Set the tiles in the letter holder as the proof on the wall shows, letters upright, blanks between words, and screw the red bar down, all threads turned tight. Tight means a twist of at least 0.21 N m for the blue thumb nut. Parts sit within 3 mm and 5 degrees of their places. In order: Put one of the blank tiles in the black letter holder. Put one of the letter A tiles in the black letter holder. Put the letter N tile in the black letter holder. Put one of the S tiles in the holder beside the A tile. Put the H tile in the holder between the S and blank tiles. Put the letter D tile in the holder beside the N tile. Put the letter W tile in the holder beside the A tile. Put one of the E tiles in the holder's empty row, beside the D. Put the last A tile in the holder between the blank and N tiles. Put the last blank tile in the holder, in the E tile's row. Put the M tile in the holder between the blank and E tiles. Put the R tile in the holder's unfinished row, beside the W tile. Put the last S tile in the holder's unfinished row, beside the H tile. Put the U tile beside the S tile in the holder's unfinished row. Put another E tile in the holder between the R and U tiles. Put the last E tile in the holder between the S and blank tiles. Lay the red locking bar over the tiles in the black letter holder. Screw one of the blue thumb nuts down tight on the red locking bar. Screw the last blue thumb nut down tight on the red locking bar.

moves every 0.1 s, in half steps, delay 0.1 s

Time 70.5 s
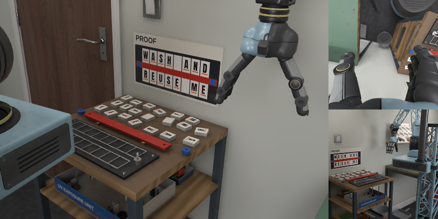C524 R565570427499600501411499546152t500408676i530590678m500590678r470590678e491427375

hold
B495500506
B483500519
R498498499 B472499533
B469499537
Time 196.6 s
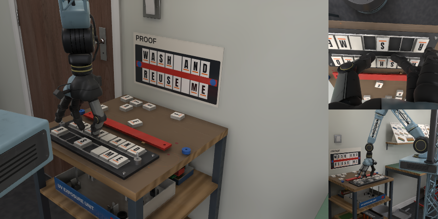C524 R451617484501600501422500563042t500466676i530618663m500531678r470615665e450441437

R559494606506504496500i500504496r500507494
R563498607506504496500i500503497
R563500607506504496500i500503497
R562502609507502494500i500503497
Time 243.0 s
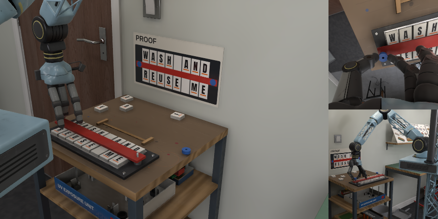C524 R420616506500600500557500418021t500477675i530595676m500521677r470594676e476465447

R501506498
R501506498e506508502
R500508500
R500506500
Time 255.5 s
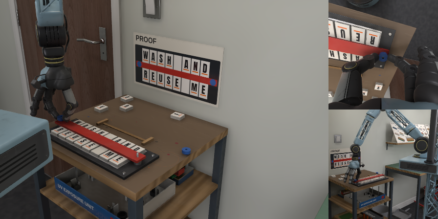C524 R419620506499600500423500564021t500476675i530599675m500520677r470597675e433449450

R498498499501616498500i500500499
R500498500502616501500i500496501
R500498500502616501500
R500498500500616500500
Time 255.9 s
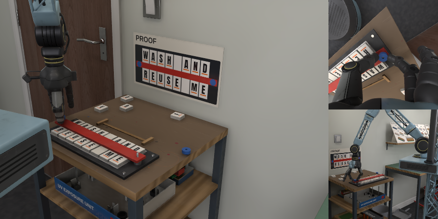C524 R419620506500600500499500600021t500476675i530596675m500520678r470595676e421448450

R500498500500616500500
R500496500500616500500
R500496500500616500500
R500498500500616500500
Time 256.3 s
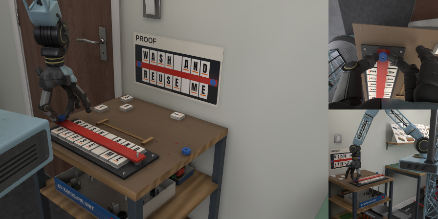C524 R419620506500600500576501565021t500476675i530595676m500520678r470595676e409449449

R500496500501616498500
R500496500501614498500
R500498500500612500500
R500498500500610500500
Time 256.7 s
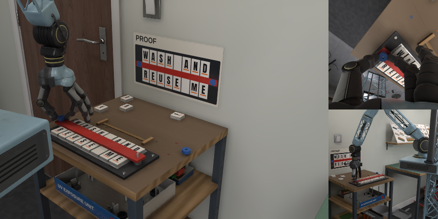C524 R420620506500600500599500485021t500476675i530595676m500521678r470595676e396451449

R500496500500608500500
R501496498501606498500
R501498498501602498500
R501498498500600500500
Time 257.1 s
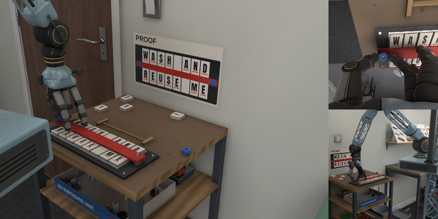C524 R420620506500600500558500418021t500476675i530595676m500521678r470595676e383455448

R503496499500600500500
R501496498500598500500
R501498498500594500500
R501498498500590500500
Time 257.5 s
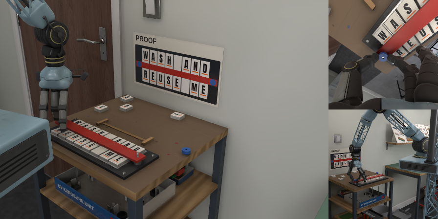C524 R420620506500600500488500401021t500476675i530595676m500521678r470595676e373461448

R501496498501574498500
R501496498501552498500
R501496498500528500500
R501496498500510500500
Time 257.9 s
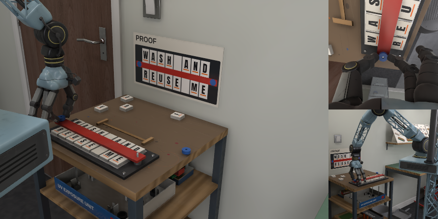C524 R420620506500600500443500418021t500476675i530595676m500521678r470595676e367464447

R501496498500502500500
hold
hold
R501496498500498500500t500505498m500492497
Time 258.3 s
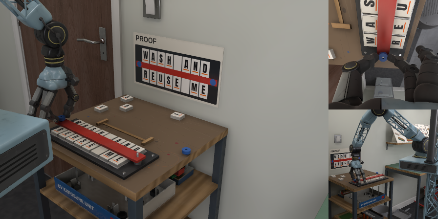C524 R420620506500600500441500419021t500476675i530595676m500521678r470595676e367464447

R500494500500492500500t500499500m500499500
R500492500500474500500m500501500
R500492500500454500500
R503496499500432500500t500499500m500500499
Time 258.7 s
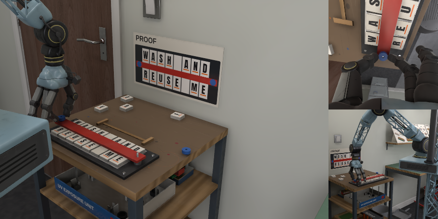C524 R419619506500600500457500410024t500475676i530595676m500522678r470595676e369462447

R502500501500414500500t500499500i500502499m500501500r500502499
R502500501500404500500t500495500i500504498m500505500r500504498e544476503
R500500500500402500500t500495500i500516492r500515492
R500498500500400500500i500520489m500504500r500517491
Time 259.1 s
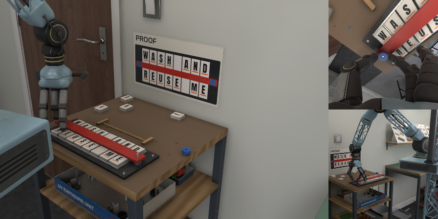C524 R420619506500600500523500403031t500471676i530601673m500526678r470601673e379457447

R500498500500398500500i500516490r500516490
R500498500500396500500i500513490r500514490
R500500500500394500500i500510492r500511491
R500500500500392500500r500508494
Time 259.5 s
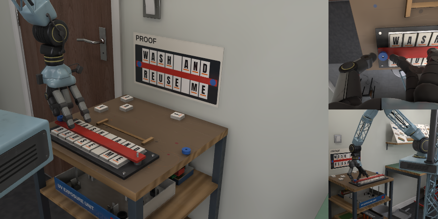C524 R420619506500600500585500447035t500470676i530621660m500528678r470620661e391452448

R500500500498392499500
R500500500498392499500
R500500500499390502500i500501499
R500500500499386502500
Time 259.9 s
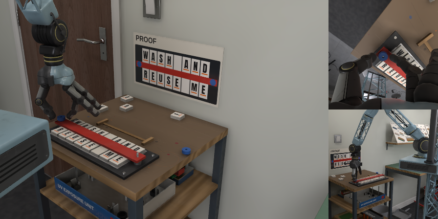C524 R419619506500600500596500526035t500469676i530624657m500528678r470624657e403449448

R500498500500386500500
R498498499500386500500
R501500498498386499500
R503500499498386499500
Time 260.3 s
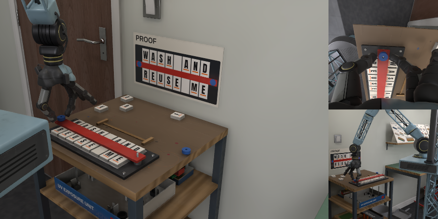C524 R419619506501600500543499590035t500469676i530625657m500528678r470624657e415448449

R500500500497386501500
R500500500497386501500
R501500498499388502500
R500500500500388500500
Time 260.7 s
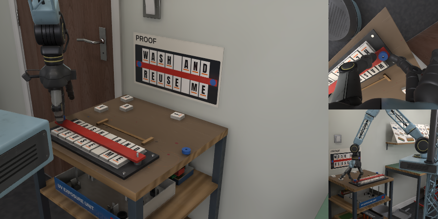C524 R419619506500600500460500592035t500469676i530625657m500528678r470624657e427448449

R500500500500386500500
R500500500498386499500
R503500499498388499500
R501500498499390502500
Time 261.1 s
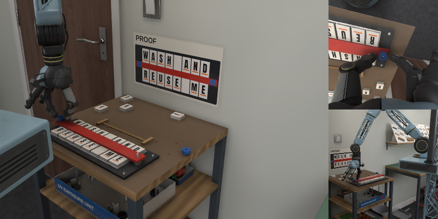C524 R419618506501600500405501530035t500469676i530625657m500528678r470624657e439450449

R501502498497394501500
R502500501498396499500
R500500500500398500500
R500500500499400502500
